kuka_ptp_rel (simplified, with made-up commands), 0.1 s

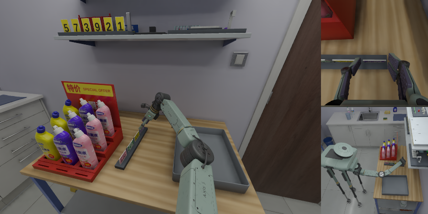R joints 1 83 -63 53 -88 84 -47, 829 398 74, -7 55 -83, 99 12 0, 71. Torso joints 617. Base. Camera 241 34 556, 83 33 -46, 37 -93 0

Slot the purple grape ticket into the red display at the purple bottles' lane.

PTP_REL {A1 -0.13, A2 -0.46, A3 -0.27, A4 -0.05, A5 -0.18, A6 -0.51, A7 -0.16}
